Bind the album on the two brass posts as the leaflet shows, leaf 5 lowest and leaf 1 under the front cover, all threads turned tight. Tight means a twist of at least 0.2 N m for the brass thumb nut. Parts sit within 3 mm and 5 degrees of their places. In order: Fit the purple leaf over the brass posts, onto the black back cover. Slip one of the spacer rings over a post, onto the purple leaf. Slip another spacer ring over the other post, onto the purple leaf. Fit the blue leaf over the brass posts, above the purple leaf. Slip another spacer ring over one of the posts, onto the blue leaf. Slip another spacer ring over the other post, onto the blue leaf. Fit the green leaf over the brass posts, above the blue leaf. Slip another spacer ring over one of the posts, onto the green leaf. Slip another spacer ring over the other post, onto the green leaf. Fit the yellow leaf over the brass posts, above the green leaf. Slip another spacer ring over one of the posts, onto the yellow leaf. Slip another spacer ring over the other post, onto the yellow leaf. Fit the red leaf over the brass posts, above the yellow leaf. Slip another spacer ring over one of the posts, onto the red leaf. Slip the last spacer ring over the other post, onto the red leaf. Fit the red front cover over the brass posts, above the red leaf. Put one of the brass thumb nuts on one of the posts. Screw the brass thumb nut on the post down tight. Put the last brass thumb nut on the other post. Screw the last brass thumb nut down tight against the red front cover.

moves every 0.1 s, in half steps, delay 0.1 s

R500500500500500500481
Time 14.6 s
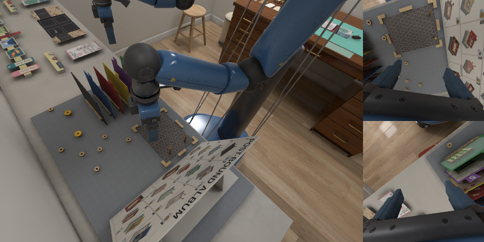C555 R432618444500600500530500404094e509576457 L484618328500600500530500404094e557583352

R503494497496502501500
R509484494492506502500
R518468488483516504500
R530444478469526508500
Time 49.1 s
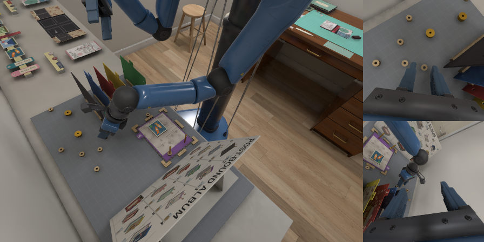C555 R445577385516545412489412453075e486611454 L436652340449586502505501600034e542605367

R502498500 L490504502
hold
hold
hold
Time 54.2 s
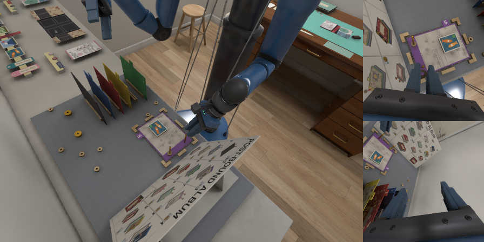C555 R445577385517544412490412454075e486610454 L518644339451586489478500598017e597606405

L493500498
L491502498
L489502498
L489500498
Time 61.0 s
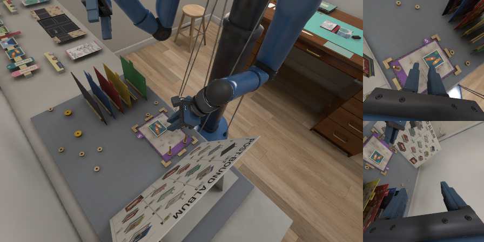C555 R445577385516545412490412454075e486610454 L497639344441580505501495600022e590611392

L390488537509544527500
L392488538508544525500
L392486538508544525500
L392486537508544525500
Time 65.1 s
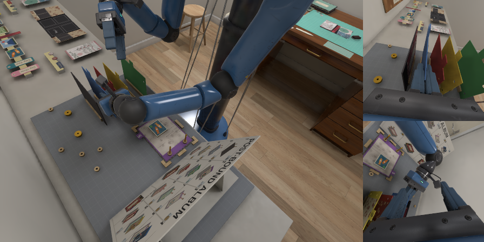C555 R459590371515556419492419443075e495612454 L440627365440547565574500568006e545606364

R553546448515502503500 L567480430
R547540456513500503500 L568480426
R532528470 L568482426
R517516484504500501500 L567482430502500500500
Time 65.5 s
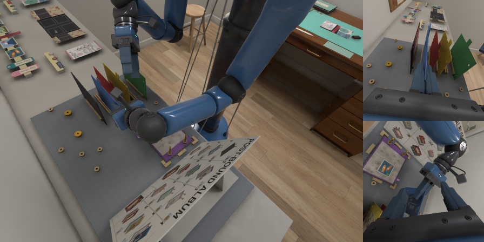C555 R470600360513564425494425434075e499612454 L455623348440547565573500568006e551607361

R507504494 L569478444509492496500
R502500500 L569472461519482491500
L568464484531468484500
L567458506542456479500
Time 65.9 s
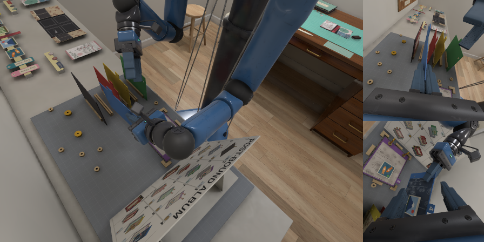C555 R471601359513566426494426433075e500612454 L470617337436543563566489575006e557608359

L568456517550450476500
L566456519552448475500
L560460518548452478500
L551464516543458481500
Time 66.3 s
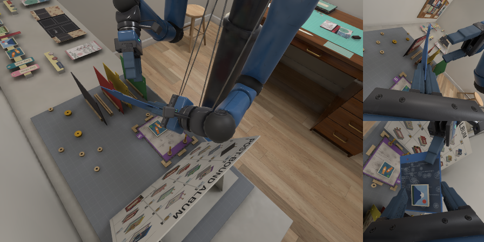C555 R471601359513565426494426433075e500612454 L485608340421536549528451582006e571612373

L535476510530470487500
L520488505517484492500
hold
L500498500
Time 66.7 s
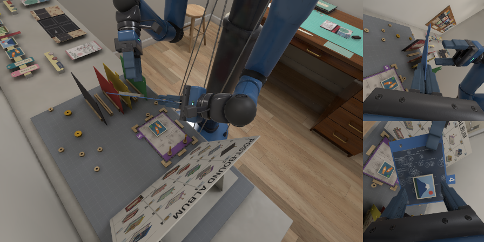C555 R471601359513565426494426434075e500612454 L492603342415535540508434575006e578612383

hold
hold
R501502498
R501506494
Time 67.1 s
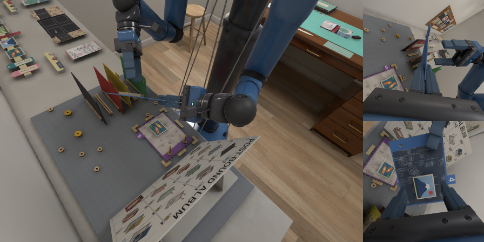C555 R471601359513565426494426433075e499612454 L492603342415535540508434575006e578612383

R498512484500500498500
R498518476
R500522473
R500522475498500500500
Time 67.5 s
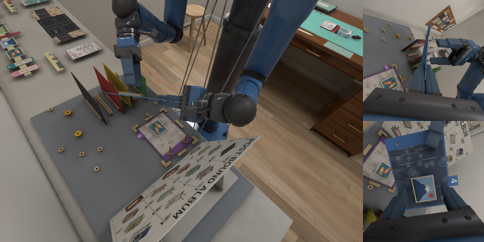C555 R471604355514565425493426434075e499612453 L492603342415535540508434575006e578612383

R499518480
R499514486
R500508492
R501504496
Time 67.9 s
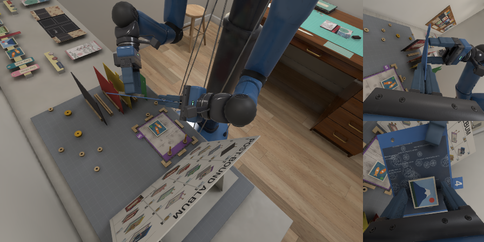C555 R471608351513565425493425434075e499612452 L492603342415535540508434575006e578612383

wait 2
R500500500500500500476
hold
L500500500500500502500
hold
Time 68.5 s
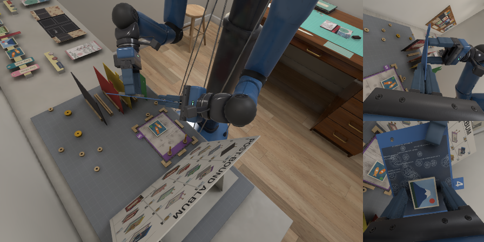C555 R471608350513565425493425434068e499612452 L492603342415535540508434575006e578612383

hold
hold
R500498500500500498494
hold
hold
L502500501500500500518
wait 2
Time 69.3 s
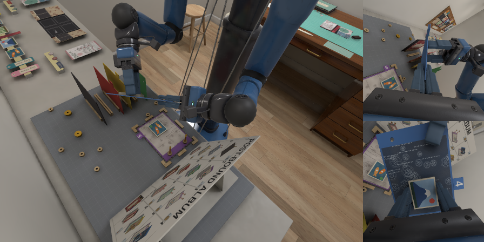C555 R471609350514565425493425434055e499612452 L492603342415535540508434575006e578612384

L500500500
hold
hold
hold
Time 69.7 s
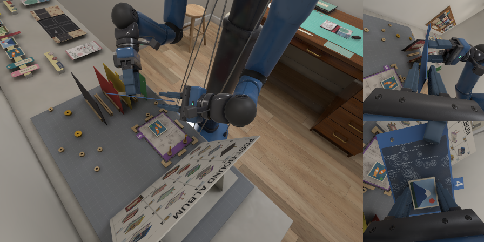C555 R470608350514564425493425434055e499612452 L492603342415535540508434575024e578612383

hold
L508496498
L517492494
L532488486
R502502501 L544486479496500499500
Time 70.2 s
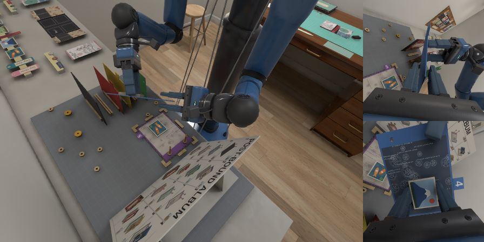C555 R470608350514564425493425434055e499612452 L494602341415535540508434575024e578612383

R504508501504504499500 L551492473485502496500
R505516503511510495500 L550504469473504492540
R512536507524520488500 L546522468458508488540
R519556510535530483500 L540536468444510483540
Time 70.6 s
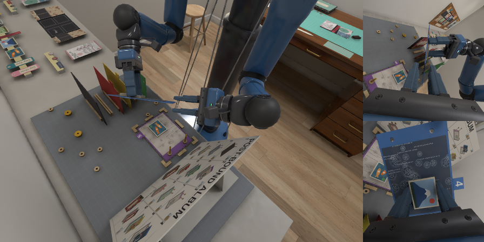C555 R471612351512569428487430430055e499612452 L506602335418544535507446584024e576612381

R524568513542538479500 L535542467440510482540
R527574516548542476500 L535542467438510480540
R531576517552544475500 L535542467438510480537
R531574517550544476500 L533540465438510482500
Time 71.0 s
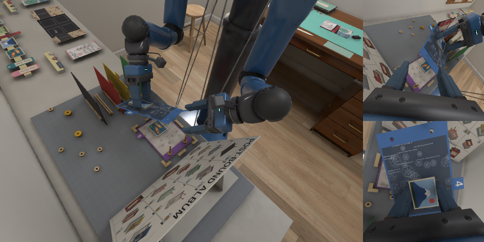C555 R476625353507586449459456420055e499612449 L513610328426565518509483598071e577612383

R528568514546540477500 L531536468442510483500
R526558512538534480500 L528530473451508485500
R519538510528524487500 L520520481467506490500
R510518508515514492500 L510510489480502495500
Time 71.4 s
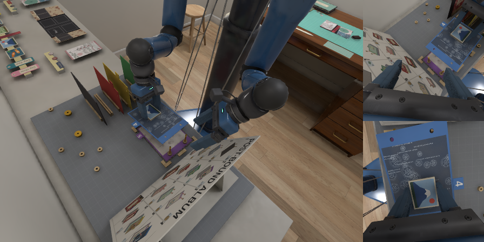C555 R483642357513597481429495430055e498610440 L520619320436576491518526595094e580611393

R503508503505506497500 L503504495491500498500
hold
R500498500
L500500500500500500500
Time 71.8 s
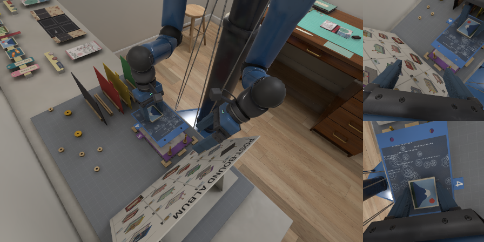C555 R484643357514598484426500433055e498610439 L521619319437577486519532593094e581611395

R502498500
R503500497
R506500492
R513500487
R520502481
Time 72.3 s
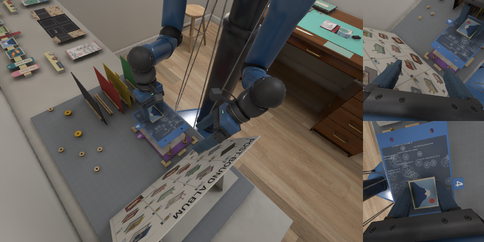C555 R485643357514598484426500433055e498610439 L521620319437577486519532593094e581611395

R520504481
R515506486
R510508491
R503510497
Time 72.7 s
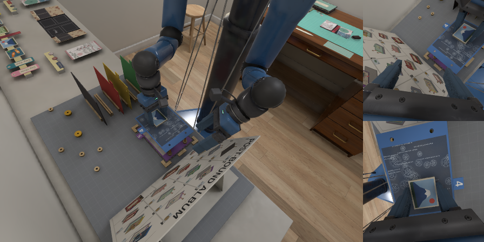C555 R489645352514598484426500433055e498609436 L521620319437577486519532593094e581611395

R500514500
R500516500
R500516500
R500514500
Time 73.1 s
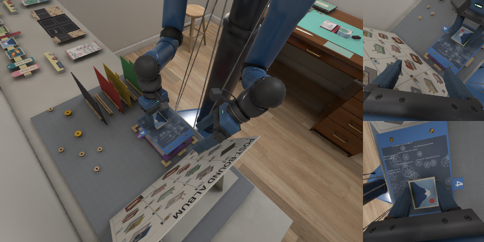C555 R489648352514598484426500433055e499609437 L521620319437577486519532593094e581611395

R500508500
R500504502
hold
hold
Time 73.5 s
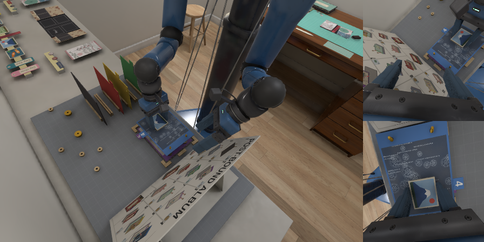C555 R489650352515598484426500433055e499609438 L521620319437577486519532593094e581611395

hold
hold
R498502500
hold
R498502500
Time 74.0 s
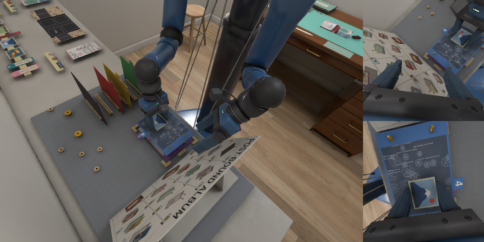C555 R489650352514598484426500433055e499609438 L521620319437577486519532593094e581611395

R500502500
R500502500
R500502500
hold
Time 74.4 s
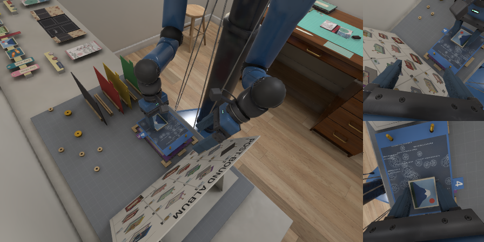C555 R489651352514598484426500433055e499609438 L521620319437577486519532593094e581611395

hold
hold
R500502500
R500508500
R500518500
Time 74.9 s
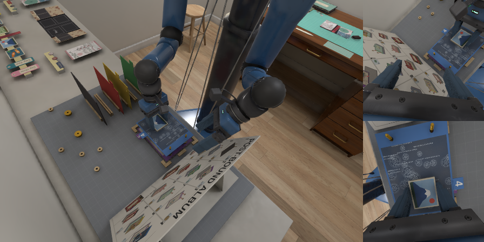C555 R489651352514598484426500433055e499609438 L521620319437577486519532593094e581611395

R500526500
R500528502
R500526502
R500518500
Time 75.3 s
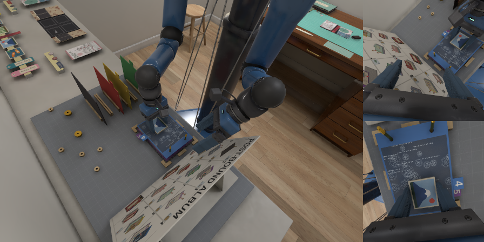C555 R489657352514598484426500433055e499610439 L521620319437577486519532593094e581611395

R498508500500500500515
hold
hold
hold
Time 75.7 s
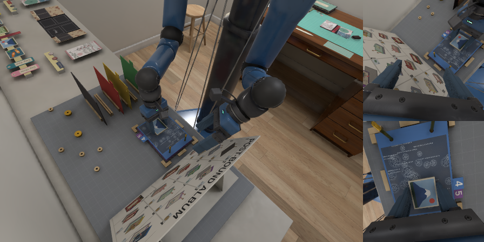C555 R489659352514598484426500433055e499610439 L521620319437577486519532593094e581611395

hold
hold
hold
hold
R501492498
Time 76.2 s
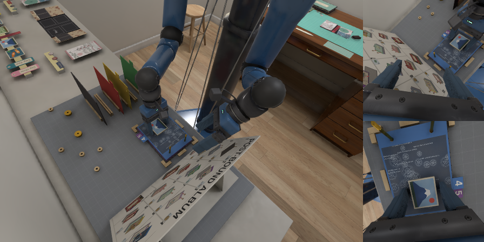C555 R489659352514598484426500433070e499610439 L521620319437577486519532593094e581611395

R500482498
R488472493
R474468486498504499464
R452474472495508497500
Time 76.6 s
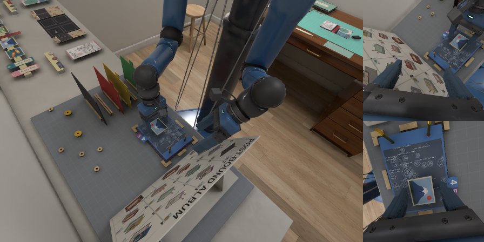C555 R487654351514598484425500433070e498609438 L521620319437577486519532593094e581611395

R431486461495510495500
R417496454495512495500
R410502452493512498500
R408502452493512496500
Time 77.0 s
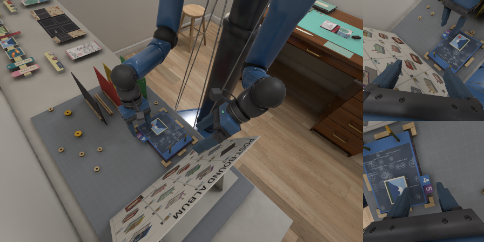C555 R468652341516596478420500441043e490605427 L521620319437577486519532593094e581611395

R408502452493512496500
R410502452493514496500
R410502452493514498500
R417502456493512498500
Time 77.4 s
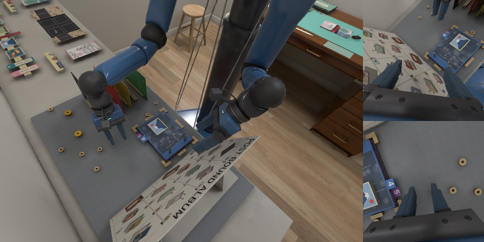C555 R450653332518594472415501448034e481599419 L521620319437577486519532593094e581611395

R429502462493510498500
R451500475496508499500
R474498486498504500500
R490498494 L502498501
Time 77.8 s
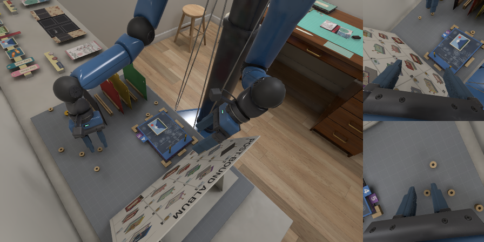C555 R436653324517593468411500454034e470589410 L521620319437577486519532593094e581611395

hold
hold
hold
R500506502
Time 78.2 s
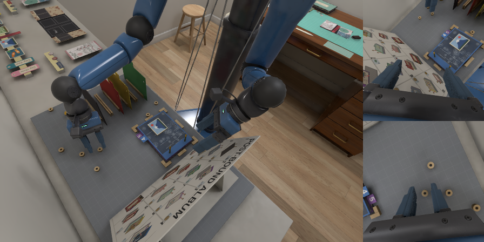C555 R436653324517593467411500454034e470589409 L521619319437577486519532593094e581611395

R499512502
R499524504
R499532504498500499500
R501532504
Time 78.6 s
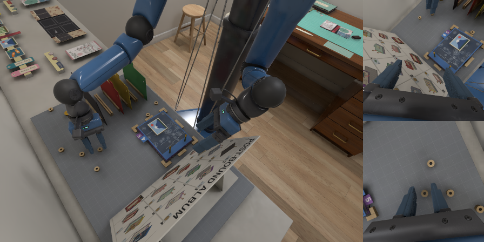C555 R436657325517593467411500454034e470589409 L521619319437577486519532593094e581611395

R500526502
R500518500
R500508500
hold
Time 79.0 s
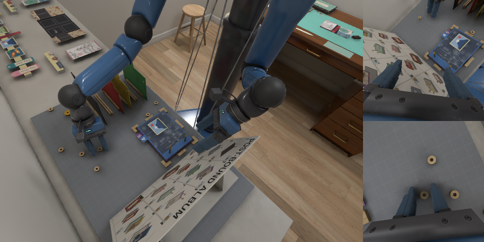C555 R436662325518593466411500454034e469588409 L521619319437577486519532593094e581611395

R500502500500500500474
hold
hold
hold
hold
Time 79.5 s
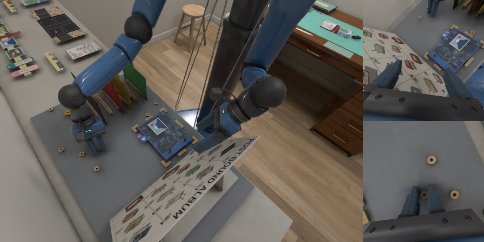C555 R436662325517593466411500454016e469588409 L521619319437576486519532593094e581611395

hold
hold
hold
R500496500
R500488500
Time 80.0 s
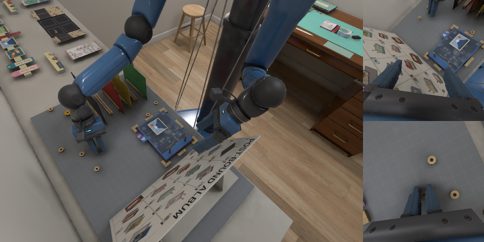C555 R436662325518593466411500454016e469588409 L521619319437577486519532593094e581611395

R504472499500500502500
R513462501
R533460502502498500500
R556466501502494500500
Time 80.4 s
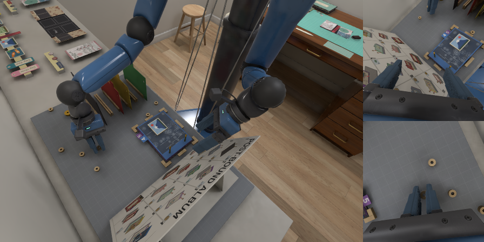C555 R437657325517593467411499454016e471590411 L521619319437577486519532593094e581611395

R579474502500490500500
R593482500500488500500
R601486500500488498500
R603484502500488498500
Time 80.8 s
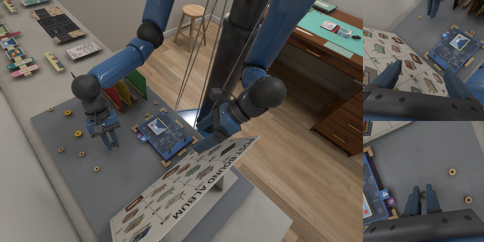C555 R453651325518593468414499448016e480596415 L521619319437577486519532593094e581611395

R601484502500488498500
R601486500500488498500
R601486500500488498500
R599486503500488500500
